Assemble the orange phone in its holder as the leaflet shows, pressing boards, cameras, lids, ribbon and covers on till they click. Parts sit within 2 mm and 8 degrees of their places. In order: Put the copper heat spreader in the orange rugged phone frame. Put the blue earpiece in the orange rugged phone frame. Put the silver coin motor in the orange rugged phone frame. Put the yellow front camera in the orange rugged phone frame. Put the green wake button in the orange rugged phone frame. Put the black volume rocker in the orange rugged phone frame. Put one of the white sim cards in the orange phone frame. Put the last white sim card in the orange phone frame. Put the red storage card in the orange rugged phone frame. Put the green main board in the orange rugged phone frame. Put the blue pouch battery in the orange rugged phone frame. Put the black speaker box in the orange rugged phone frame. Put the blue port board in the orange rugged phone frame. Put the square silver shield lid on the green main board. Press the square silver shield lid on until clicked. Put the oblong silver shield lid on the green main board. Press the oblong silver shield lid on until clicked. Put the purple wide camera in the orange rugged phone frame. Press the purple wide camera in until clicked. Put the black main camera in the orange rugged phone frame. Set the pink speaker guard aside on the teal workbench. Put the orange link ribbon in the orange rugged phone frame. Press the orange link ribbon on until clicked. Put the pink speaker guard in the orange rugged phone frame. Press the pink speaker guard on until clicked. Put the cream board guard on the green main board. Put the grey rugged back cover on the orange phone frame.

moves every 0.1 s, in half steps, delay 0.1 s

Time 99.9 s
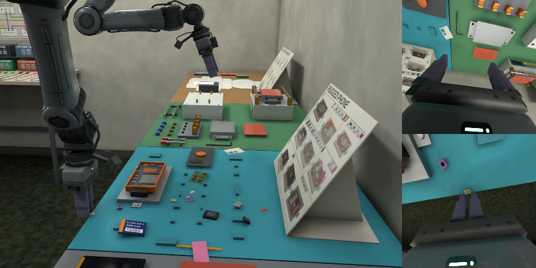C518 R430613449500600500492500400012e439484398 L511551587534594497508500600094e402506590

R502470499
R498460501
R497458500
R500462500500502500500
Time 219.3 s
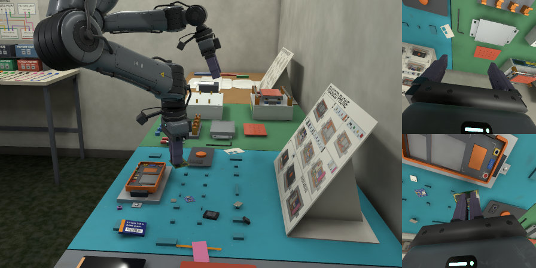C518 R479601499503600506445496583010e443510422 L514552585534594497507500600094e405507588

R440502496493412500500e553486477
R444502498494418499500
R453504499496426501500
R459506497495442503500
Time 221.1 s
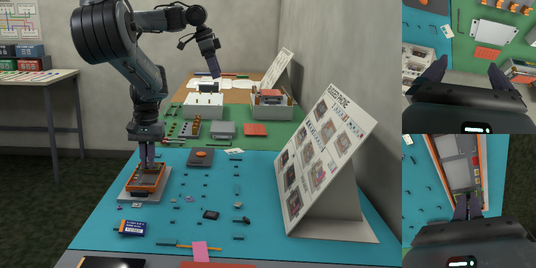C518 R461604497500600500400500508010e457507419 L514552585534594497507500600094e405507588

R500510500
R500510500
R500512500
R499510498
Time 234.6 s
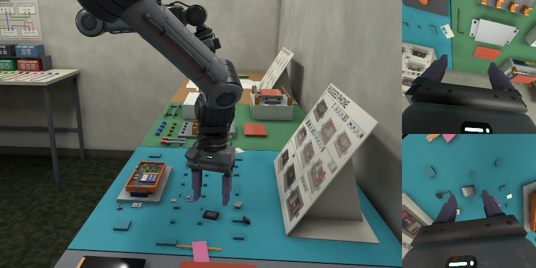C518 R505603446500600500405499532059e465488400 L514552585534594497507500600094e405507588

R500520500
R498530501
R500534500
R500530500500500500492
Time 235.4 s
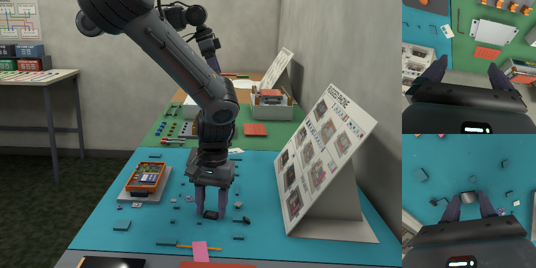C518 R505612446499600500405499532043e466493405 L514552585534594497507500600094e405507588

R500502500
R500500500499500498497
hold
hold
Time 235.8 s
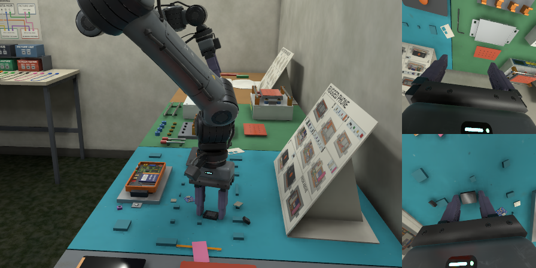C518 R505613446500600500405500532040e466493404 L514552585534594497507500600094e405507588

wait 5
R502500499
hold
R502500499
hold
hold
R500500500500500500496
hold
hold
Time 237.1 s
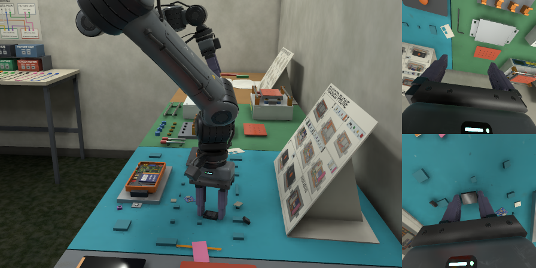C518 R506613446500600500405500532040e466493404 L514552585534594497507500600094e405507588

hold
R500500500500500500496
hold
R500500500500500500496
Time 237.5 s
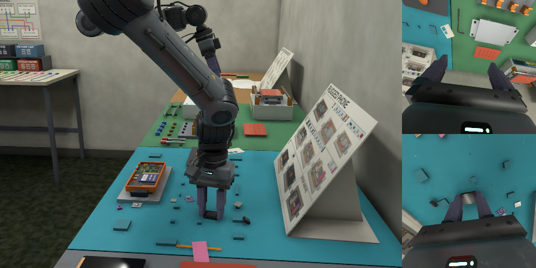C518 R505613446500600500405500532033e466493404 L514552585534594497507500600094e405507588

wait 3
R500496500
R500488500
R502478499
R501466502
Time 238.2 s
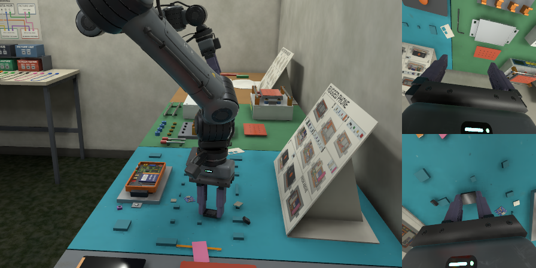C518 R506610446500600500405500532033e465491403 L514552585534594497507500600094e405507588

R495458503
R487458507502498499500e495476479
R466470522500494497500e487480482
R437484543499490496500e473492487
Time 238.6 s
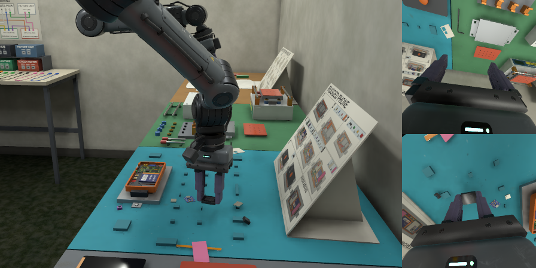C518 R502601448501600500405501530033e463487399 L514552585534594497507500600094e405507588

R411496558499486491500e464500491
R402500565499482491500
R397498566497482490500
R398498568499482488500
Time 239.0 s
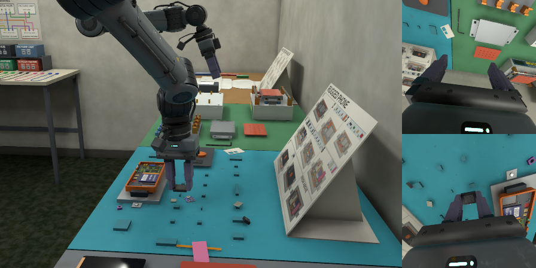C518 R481601461508600499402508518033e455488398 L514552585534594497507500600094e405507588

R405502560499484491500
R428506547498488494500
R455506530498492494500
R480506514
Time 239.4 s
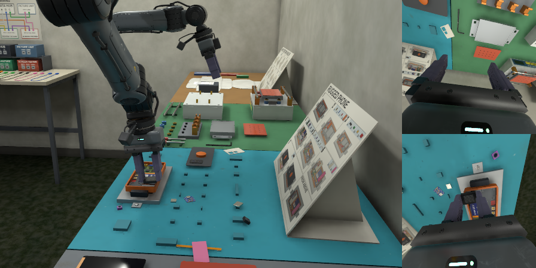C518 R465602472513599499401513508033e451492401 L514552585534594497507500600094e405507588

R495506503
hold
R501500502
hold
hold
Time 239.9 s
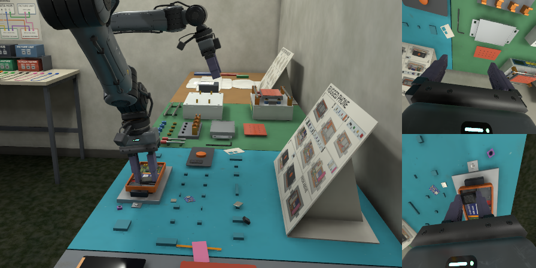C518 R464602472514599499401514508033e451492401 L514552585534594497507500600094e405507588

R500500500
R498502501
R498504501
R500506500
R500508500
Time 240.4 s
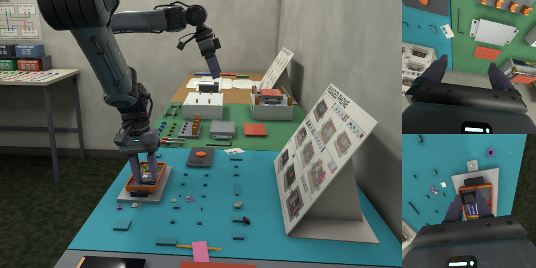C518 R464603472514599499401514508033e451493402 L514552585534594497507500600094e405507588

R500508500
R500510500
R502510499
R500506500
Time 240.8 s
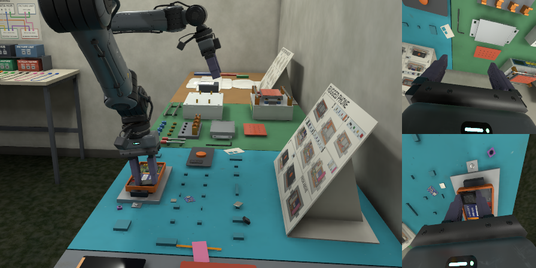C518 R464605472514599499401514508033e451494402 L514552585534594497507500600094e405507588

hold
R499502498
hold
R500500500
hold
R500500500500500500510
R500500500500500500503
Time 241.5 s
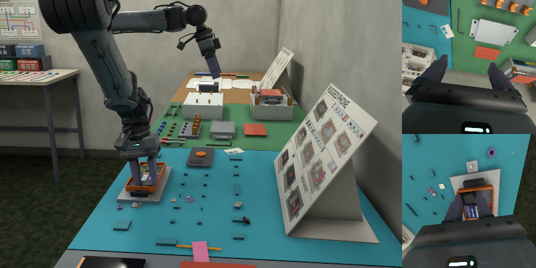C518 R464605472514599499401514508033e451494403 L514552585534594497507500600094e405507588

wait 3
R500496500
R500490500
R500482500
R502480499
R502486499500504500500
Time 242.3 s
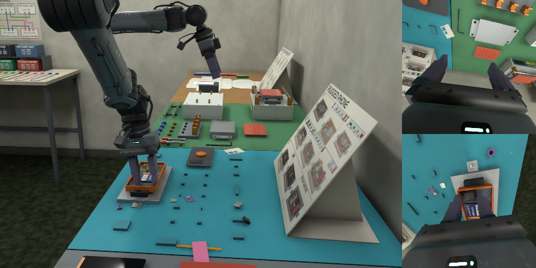C518 R464603472514599499401514508036e451492401 L514552585534594497507500600094e405507588

R503492500503510500500
R507496500504522502500
R512500496506536501500e494498499
R519502496507554503500
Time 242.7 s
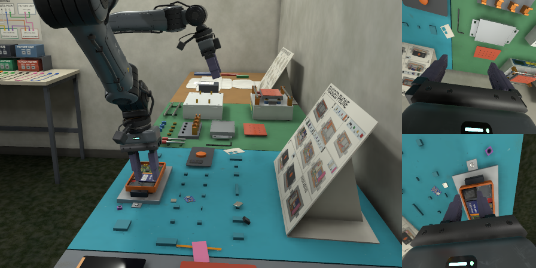C518 R465601472513599499403513521036e449492401 L514552585534594497507500600094e405507588

R525502494510570503500
R530502493510582503500
R531502492510590503500
R535502494511594505500
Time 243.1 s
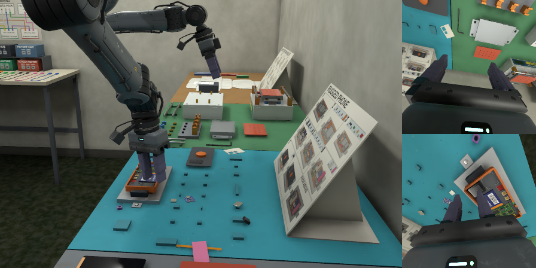C518 R471601471511599499429508570036e443493402 L514552585534594497507500600094e405507588

R534502493509596506500e474518519
R536502492508596504500e475520523
R535502494508596504500e471524528
R533504494506596505500
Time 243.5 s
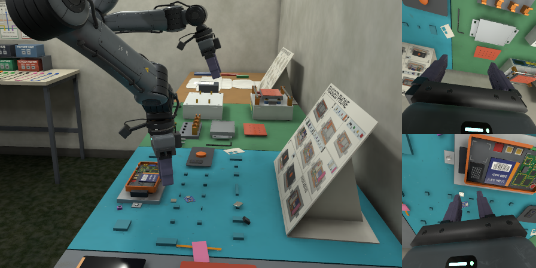C518 R479602469507600500493501600036e437498407 L514552585534594497507500600094e405507588

R534502493503598505500
R534502493503596505500
R533502494502592503500
R530504493502582503500e476530552
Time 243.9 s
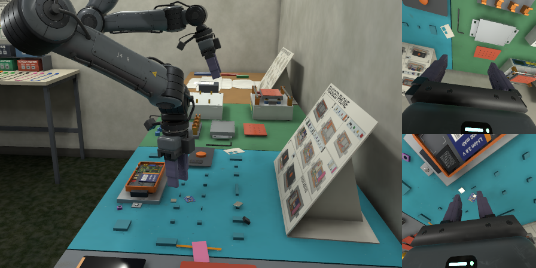C518 R486602468503600500561498579036e429505418 L514552585534594497507500600094e405507588

R525502494502570503500
R520500493500552503500
R512502499498536501500
R507502500500520500500
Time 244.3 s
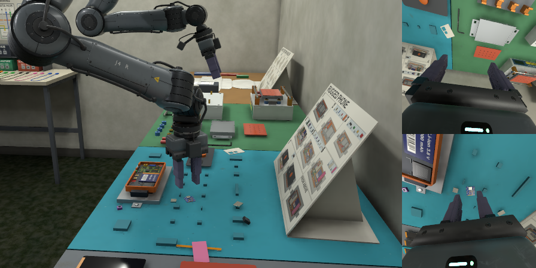C518 R491603467500600500591500542036e425510427 L514552585534594497507500600094e405507588

R504500499500508500500
hold
hold
R502498499500500500500
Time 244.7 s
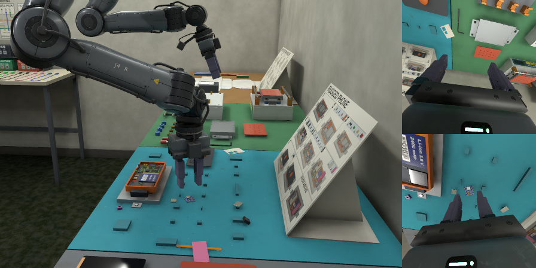C518 R492603467500600500593500536036e425510428 L514552585534594497507500600094e405507588

hold
R500500500
hold
hold
R500510500500500500496
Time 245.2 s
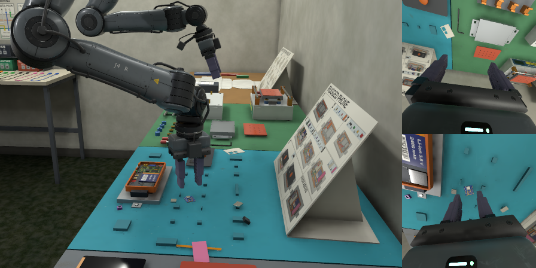C518 R492603467500600500593500536036e425511428 L514552585534594497507500600094e405507588

R500520500
R500530500
R499536498
R499532498500500500496
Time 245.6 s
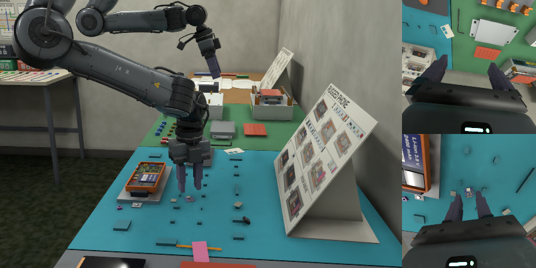C518 R492607467500600500593500536032e426511427 L514552585534594497507500600094e405507588

R500522500
R500514503500500500496
R498508501
R500504500500500500496
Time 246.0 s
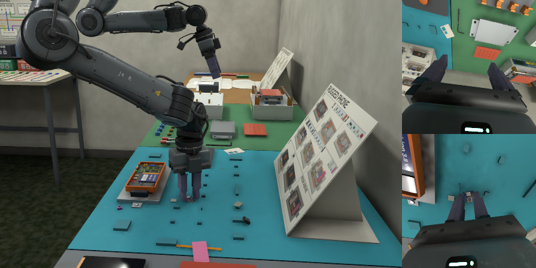C518 R492613467500600500593500536024e428511428 L514552585534594497507500600094e405507588

hold
R500500500500500500496
hold
hold
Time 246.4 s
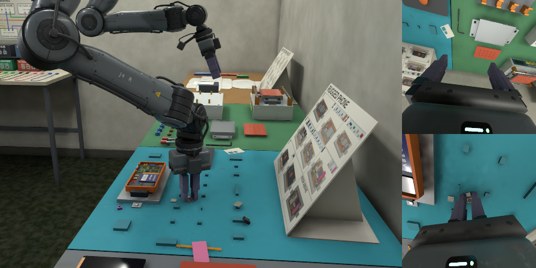C518 R492613467500600500593500536016e428511428 L514552585534594497507500600094e405507588

hold
R500500500500500500484
hold
hold
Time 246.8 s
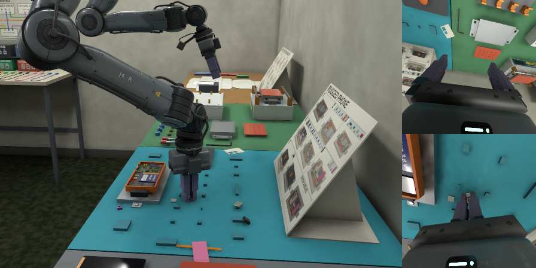C518 R492613467500600500593500536009e428511428 L514552585534594497507500600094e405507588

hold
R500496500
R500488500e499496491
R500478500
R500466500
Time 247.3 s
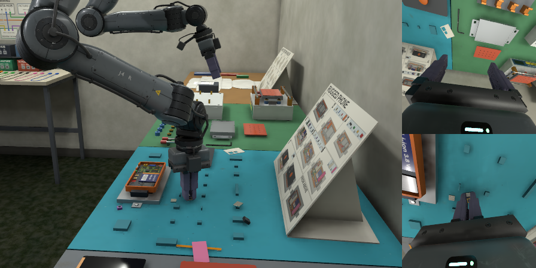C518 R492610466500600500593500536009e428511427 L514552585534594497507500600094e405507588

R498460501
R498460501500498500500
R496470501500490500500
R491484501500480500500
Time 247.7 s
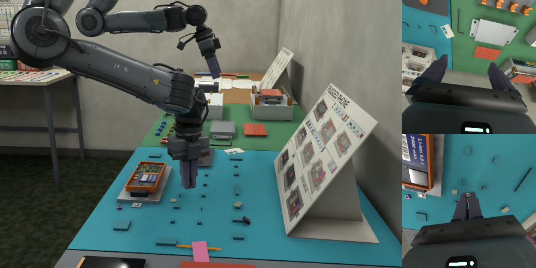C518 R491602467500600500592500539009e424510427 L514552585534594497507500600094e405507588

R484496502500466500500
R477500506500448500500
R470500507500434500500e526474447
R465500506500422500500
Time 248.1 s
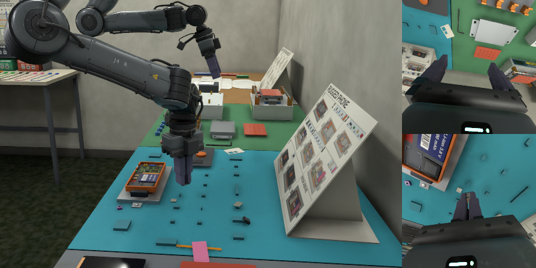C518 R486602468501600500572500570009e428506419 L514552585534594497507500600094e405507588

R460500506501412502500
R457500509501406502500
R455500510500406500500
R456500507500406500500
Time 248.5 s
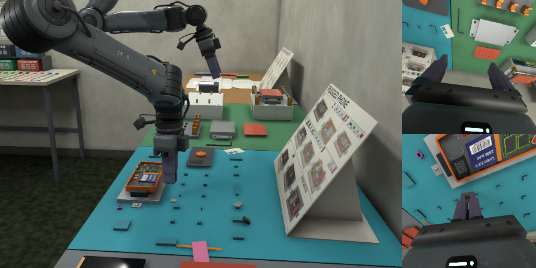C518 R478601469500600500519500598009e433501411 L514552585534594497507500600094e405507588

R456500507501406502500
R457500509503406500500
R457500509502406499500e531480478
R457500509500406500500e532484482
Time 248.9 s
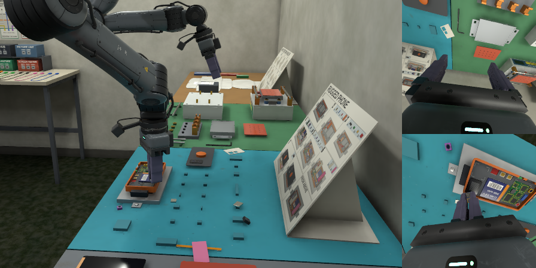C518 R469602471500600501450499586009e439496405 L514552585534594497507500600094e405507588

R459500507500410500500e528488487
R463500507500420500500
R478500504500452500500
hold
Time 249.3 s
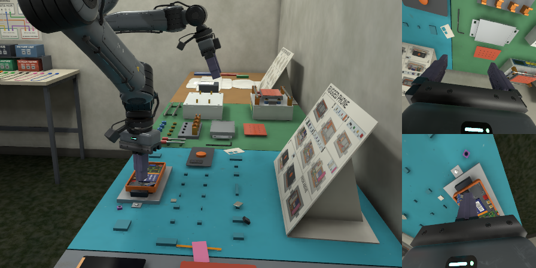C518 R460602472500600500408500539000e445493401 L514552585534594497507500600094e405507588

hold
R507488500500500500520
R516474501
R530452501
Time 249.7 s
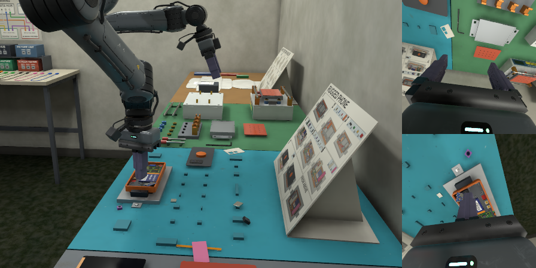C518 R462599472500600501407500538000e446492401 L514552585534594497507500600094e405507588

R541432503
R547424503
R544426503
R533444501
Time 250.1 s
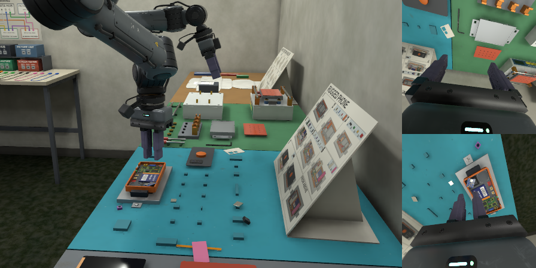C518 R471583473500600501407500538020e448492400 L514552585534594497507500600094e405507588

R522466499
R510486500498500501500
hold
hold
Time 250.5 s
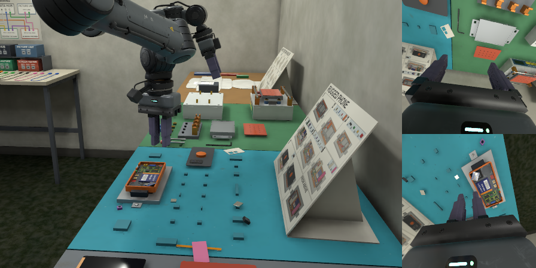C518 R474578473500600500407500538020e450493402 L514552585534594497507500600094e405507588

hold
hold
R503500505500500497500
R516498516502498496500
R532494531504494492500e500520517
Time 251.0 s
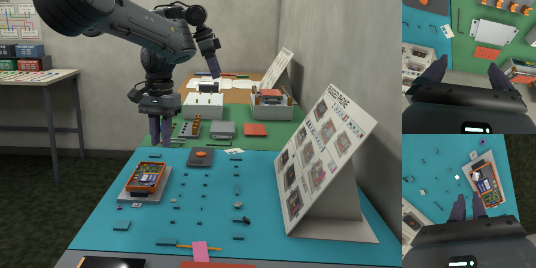C518 R474578474501600500407501538020e451494403 L514552585534594497507500600094e405507588

R553490546508490487500e493530527
R564486555508490484500e490538537
R579480562509490481500e485544548
R588472565509490479500e479548557
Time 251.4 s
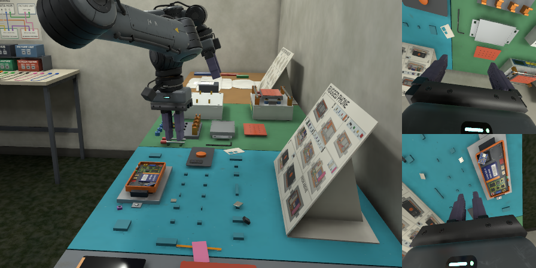C518 R484577483509599505406507532020e450499408 L514552585534594497507500600094e405507588

R592468557506492478500e473550566
R593464541503496480500e468550575
R589464525502500482500e461544580
R582470505497502485500e456540583
